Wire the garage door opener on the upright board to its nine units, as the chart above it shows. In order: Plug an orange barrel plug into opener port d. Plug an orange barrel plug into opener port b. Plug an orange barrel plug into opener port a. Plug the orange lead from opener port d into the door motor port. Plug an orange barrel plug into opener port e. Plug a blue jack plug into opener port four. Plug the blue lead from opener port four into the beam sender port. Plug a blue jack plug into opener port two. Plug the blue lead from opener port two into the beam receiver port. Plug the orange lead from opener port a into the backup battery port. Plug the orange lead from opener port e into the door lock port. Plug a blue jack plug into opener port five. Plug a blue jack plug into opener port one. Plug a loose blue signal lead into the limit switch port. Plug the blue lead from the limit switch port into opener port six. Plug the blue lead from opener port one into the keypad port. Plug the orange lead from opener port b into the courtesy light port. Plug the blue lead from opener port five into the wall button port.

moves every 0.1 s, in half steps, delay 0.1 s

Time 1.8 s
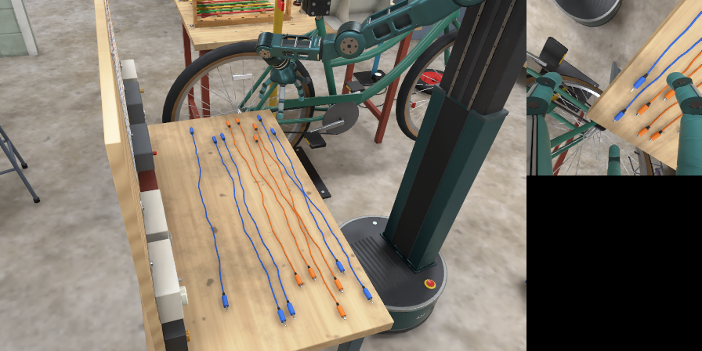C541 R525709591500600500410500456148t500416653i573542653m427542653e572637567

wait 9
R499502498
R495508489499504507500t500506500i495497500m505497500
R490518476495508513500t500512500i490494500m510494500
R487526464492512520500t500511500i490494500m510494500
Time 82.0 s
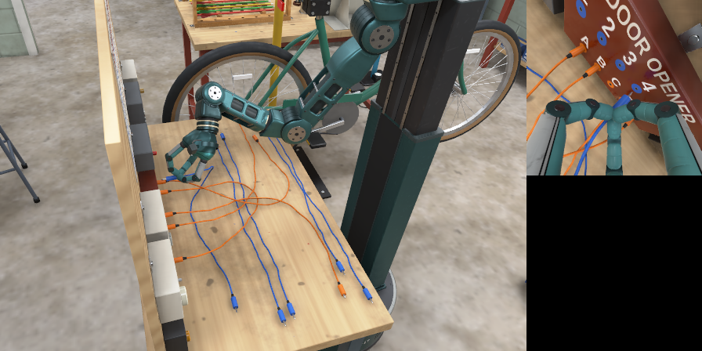C541 R448701477443576468436484575001t500490637i505503634m491505637e530681516

hold
hold
R493500499499500503500
R488500497499502507500
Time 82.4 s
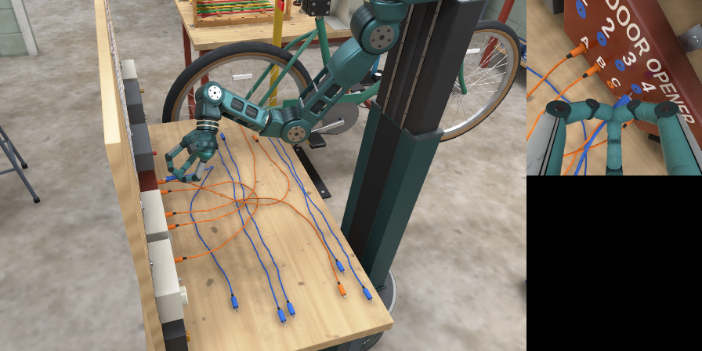C541 R448701477443576468436484575001t500490637i505503634m491505637e530681516

R488504499
R491508500
R490508503
R492508502
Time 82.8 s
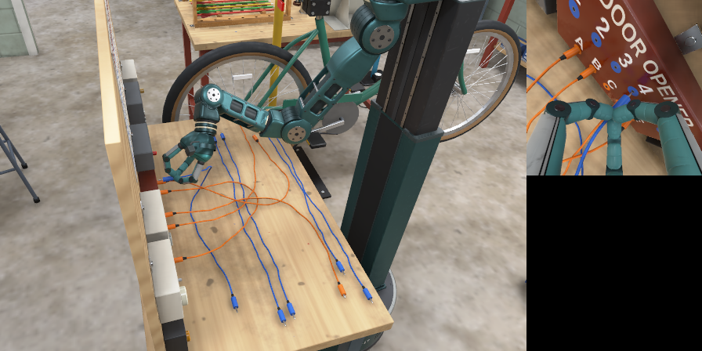C541 R445702477440574469438482576001t500490637i505503634m491505637e529681516

R491504500
R489500496
R484498494
R479498493t500510493i493496494m512493490
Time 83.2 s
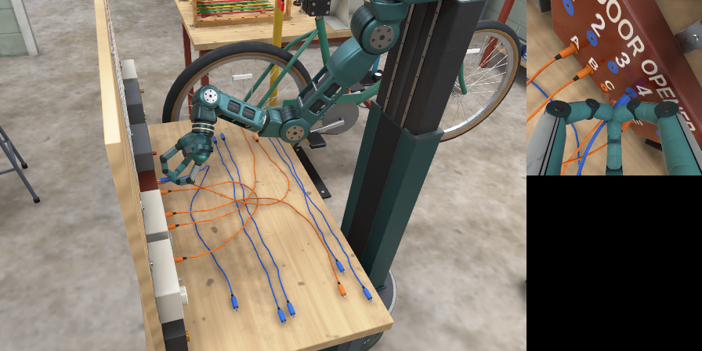C541 R444703477440574468437482576001t500490637i505503634m491505637e528680516

R473498491m513492489
R471498492t500512492i491495493m514492488
R474498492
R482500495
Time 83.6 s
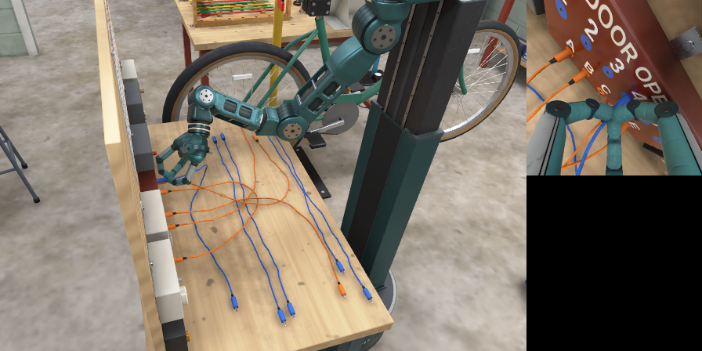C541 R441703476441574469437482576001t500490637i505503634m491505637e525678515

R489500496
R497500499
R505500502
R510500502
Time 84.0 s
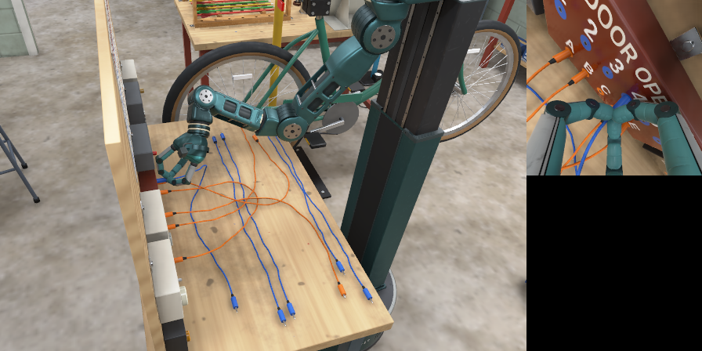C541 R441703476440574469438482576001t500490637i505503634m491505637e526679515

R510500502t500510493i493496494m513493490
R508500503t500511492i491495493m514492489
Rt500512491i490494492m515492487
hold
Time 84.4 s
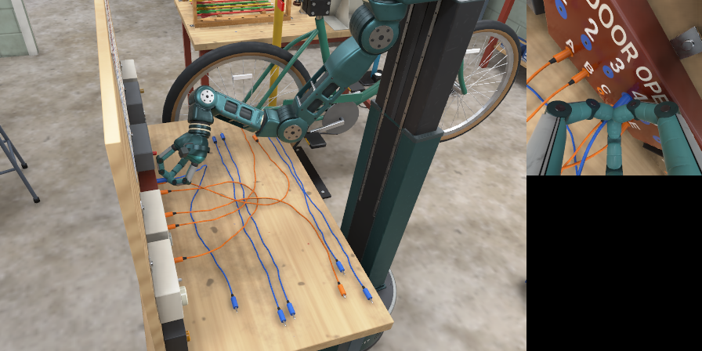C541 R442703476440574469438482576000t500491638i505503634m491505638e527680515

hold
Rt500508494i495497495m510494491
Rt500499497i502501499m502499496
Rt500494499i508505502m495503499
Rt500493499i508505502m494503499
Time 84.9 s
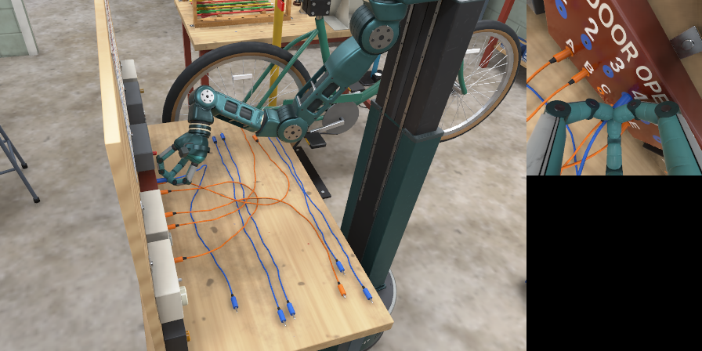C541 R442703476440574469438482576002t500490637i506504634m491505637e527679515

Rt500494500
Rt500498500
hold
hold
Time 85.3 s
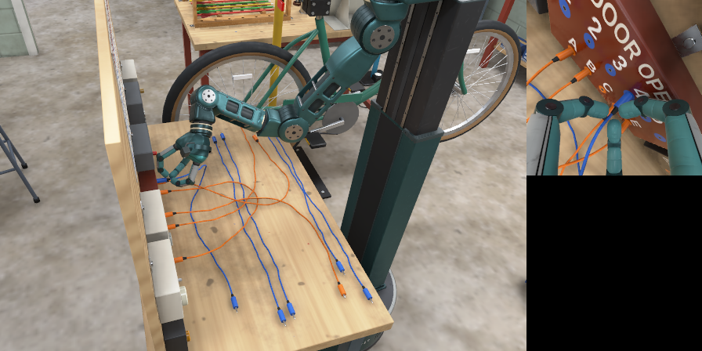C541 R443703476440574469438482576016t500483636i514508636m486508637e527680515

hold
R503498501
R507494501
R513492498497500499500
